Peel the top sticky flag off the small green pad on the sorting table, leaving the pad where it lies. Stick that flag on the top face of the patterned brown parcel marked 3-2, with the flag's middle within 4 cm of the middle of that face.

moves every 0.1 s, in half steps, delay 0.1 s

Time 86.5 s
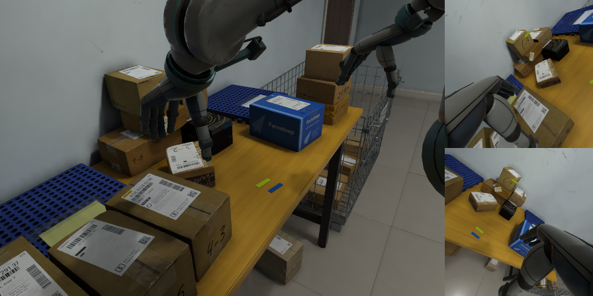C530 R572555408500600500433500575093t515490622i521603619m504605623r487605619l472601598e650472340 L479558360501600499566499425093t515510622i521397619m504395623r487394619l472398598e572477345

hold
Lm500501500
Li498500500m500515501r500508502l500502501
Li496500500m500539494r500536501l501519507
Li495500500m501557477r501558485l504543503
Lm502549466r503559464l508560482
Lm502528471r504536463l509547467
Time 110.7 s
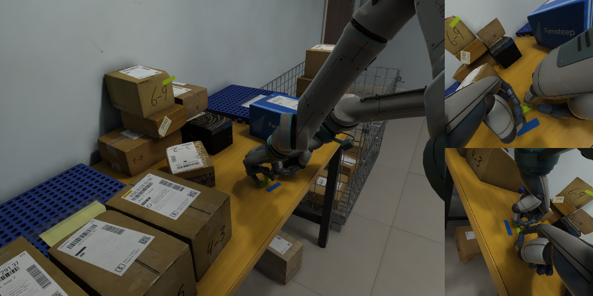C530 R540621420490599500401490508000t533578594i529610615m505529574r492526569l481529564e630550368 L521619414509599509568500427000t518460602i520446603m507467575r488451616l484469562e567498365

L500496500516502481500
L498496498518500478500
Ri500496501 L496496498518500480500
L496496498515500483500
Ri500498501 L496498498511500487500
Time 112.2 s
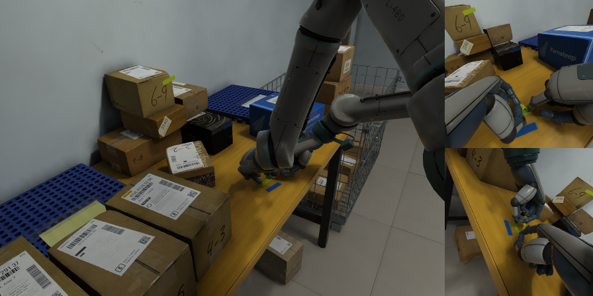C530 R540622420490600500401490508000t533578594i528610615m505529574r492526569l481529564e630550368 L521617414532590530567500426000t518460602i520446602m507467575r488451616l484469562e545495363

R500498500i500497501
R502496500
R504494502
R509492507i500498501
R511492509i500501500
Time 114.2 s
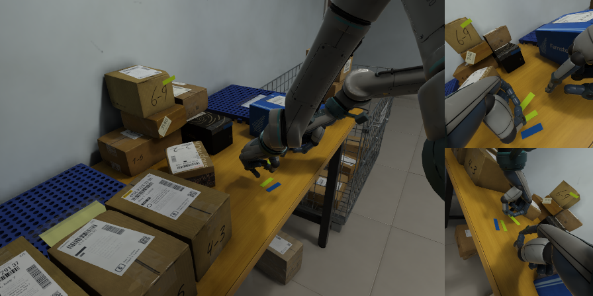C530 R549609428491600501401491508000t533578594i529610616m505529574r492526569l481529564e639541373 L520612413519597517568500426000t518460602i520446602m507467575r488451616l484469562e557491361

R506472495500510498500 L492460503493500507500
R512458495500512498500 L482444504493500509500
R515452493500512498500 L470438503493500511500
R519444490498512496500 L452438504491500511500
R519444488498510496500 L436444508491500509500
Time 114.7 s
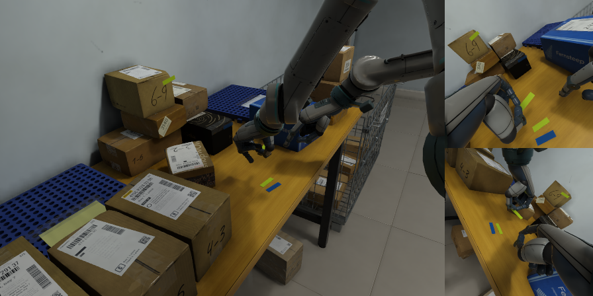C530 R552598426493600501402493518000t533578594i529610616m505529574r492526569l481529564e646527375 L513598414511599511568501426000t518460602i520446602m507467575r488451616l484469562e556481352

R521440488500510496500e532440497 L423456511491500509500
R525440486500512496500 L414470509491500509500
R529440485498512498500 L409482510491500509500
R533442483498510498500 L407492512491500511500
R533444483498510496500 L409504512491500511500
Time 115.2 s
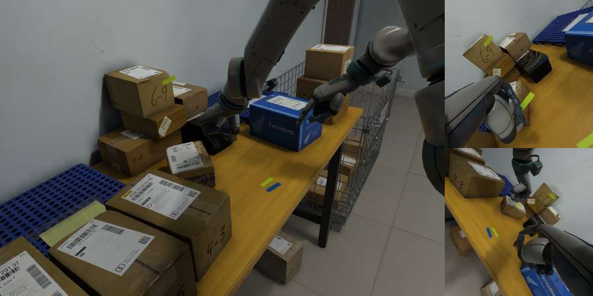C530 R559582422496600501404496528000t533578594i529610616m505529574r492526569l481529564e655510372 L489591417503600502567500426000t518460602i520446602m507467575r488451616l484469562e538480347

R535448483498512496500 L415514511493500511500
R534456481498512496500 L420522509493500511500
R532462481498510496500 L432528508493500511500
R531468483498510496500 L447532509493500511500
R527474488498510496500 L459532508493500509500
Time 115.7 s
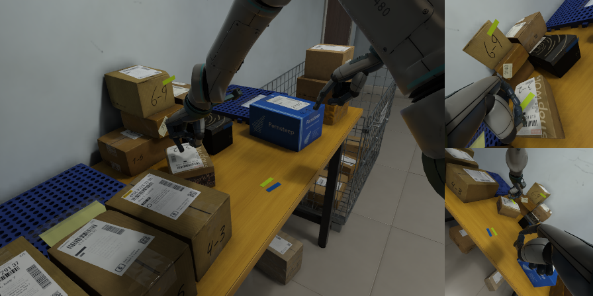C530 R568570417499600500408499538000t533578594i529610616m505529574r492526569l481529564e662496366 L469597419494600494567500426000t518460602i520446602m507467575r488451616l484469562e527490352

R517486492500508498500 L476520504495500506500
hold
hold
hold
hold
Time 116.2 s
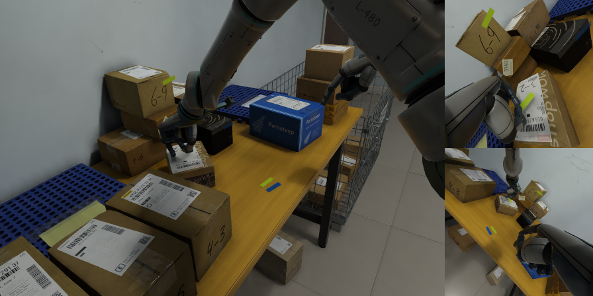C530 R571568416500600500409500541000t533578594i529610616m505529574r492526569l481529564e663492364 L466599419491599492567500426000t518460602i520446602m507467575r488451616l484469562e527493354

hold
L500510502496500504500
L500520504493500509500
L500522504491500509500
L500518504493500509500
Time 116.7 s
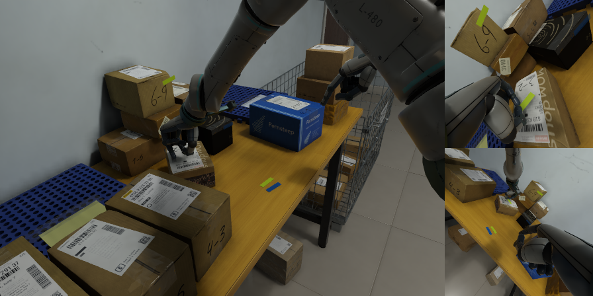C530 R571568416500600500409500541000t533578594i529610616m505529574r492526569l481529564e662492364 L466602419486598487567500426000t518460602i520446602m507467575r488451616l484469562e531496359

L500512502495500506500
L500508502
hold
hold
hold
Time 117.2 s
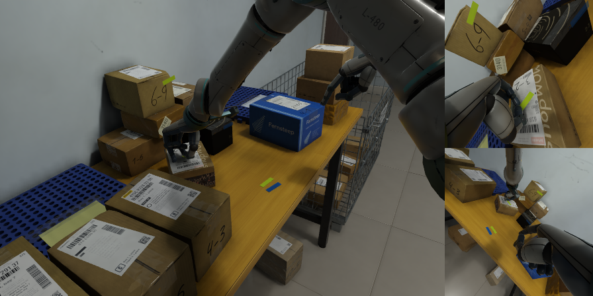C530 R571568416500600500409500541000t533578594i529610616m505529574r492526569l481529564e662492364 L466604420484597485567500426000t518460602i520446602m507467575r488451616l484469562e533499361

hold
hold
hold
hold
hold
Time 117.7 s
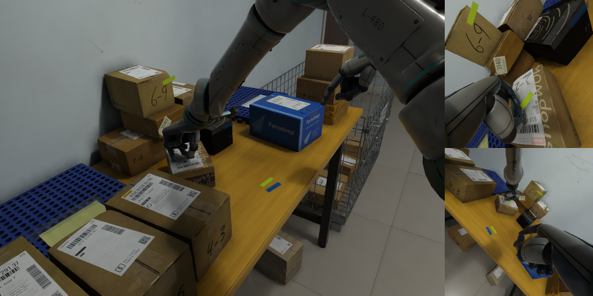C530 R571568416500600500409500541000t533578594i529610616m505529574r492526569l481529564e662492364 L466604420484597485567500426000t518460602i520446602m507467575r488451616l484469562e533499361

hold
hold
hold
hold
hold
hold
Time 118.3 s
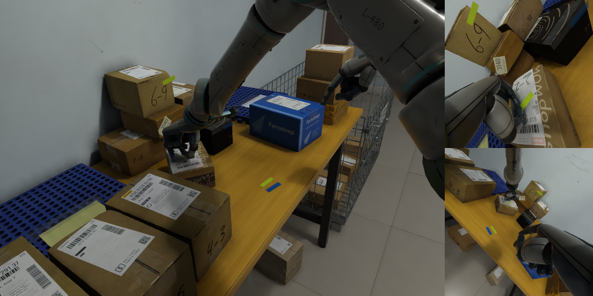C530 R571568416500600500409500541000t533578594i529610616m505529574r492526569l481529564e662492364 L466604420484597485567500426000t518460602i520446602m507467575r488451616l484469562e533499361

hold
hold
hold
hold
hold
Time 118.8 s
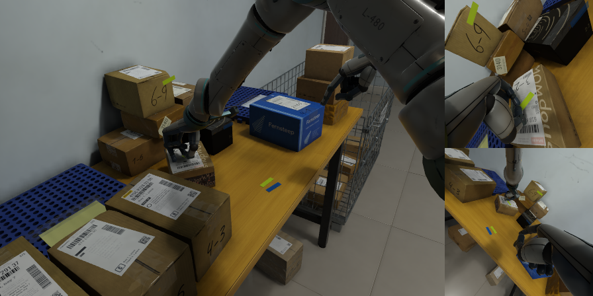C530 R571568416500600500409500541000t533578594i529610616m505529574r492526569l481529564e662492364 L466604420484597485567500426000t518460602i520446602m507467575r488451616l484469562e533499361

hold
hold
hold
hold
hold
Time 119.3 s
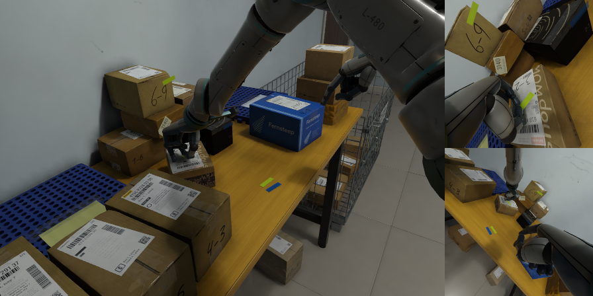C530 R571568416500600500409500541000t533578594i529610616m505529574r492526569l481529564e662492364 L466604420484597485567500426000t518460602i520446602m507467575r488451616l484469562e533499361

hold
hold
hold
Lt500505502i498492502m500497512r502510489l499499507
Lt500511503i497484503r503518462
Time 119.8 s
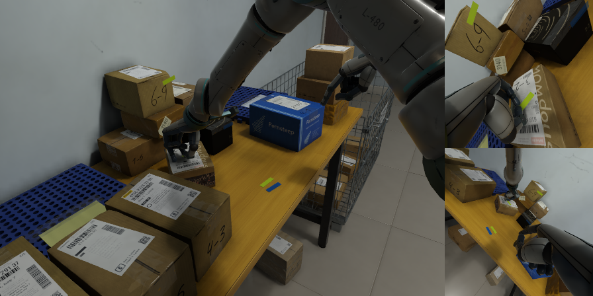C530 R571568416500600500409500541000t533578594i529610616m505529574r492526569l481529564e662492364 L466604420484597485567500426000t518460602i520446603m507467576r488451616l484469562e533499361

Li497483502l499498507
Lt500508502i498489501
Lt500504500i499497500
Lt500502499
Li500502500
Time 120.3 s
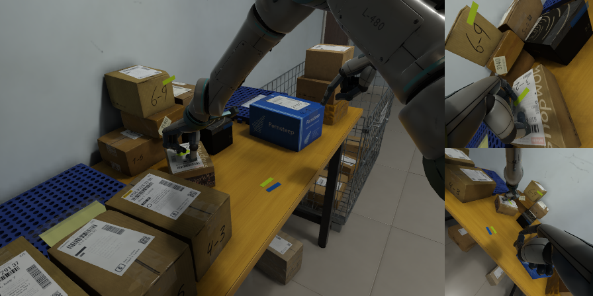C530 R571568416500600500409500541000t533578594i529610616m505529574r492526569l481529564e662492364 L466604420484597485567500426011t518472605i517428605m507464587r491468579l482467570e533499361

L498502500i500503500
L498502500502500498500
L500504500506500495500i500503500
L500502498505500494500
L500502498504500496500
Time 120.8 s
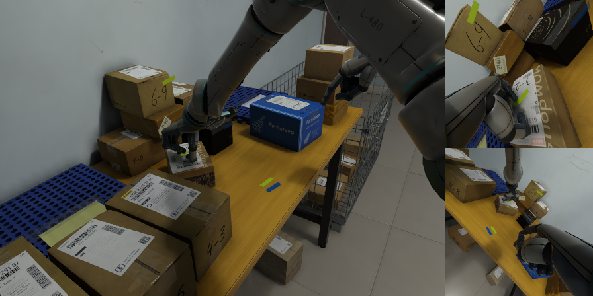C530 R571568416500600500409500541000t533578594i529610616m505529574r492526569l481529564e662492364 L466605420486598487567500426009t518473604i517432606m507464587r491468579l482467570e531498360

hold
hold
hold
L496500502502500498500
L494502505505500494500i500500499
